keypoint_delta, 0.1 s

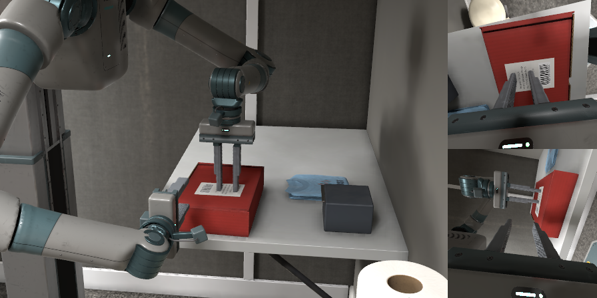R -91 509 1150, 19 0 98, 0 100 0, 50. L 9 557 1315, 1 100 0, -98 1 18, 30. Base. Camera 634, 0 33 94, 100 0 0

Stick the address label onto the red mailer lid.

R500500500501500500501500500 L499502500496501501505501499 B500500500
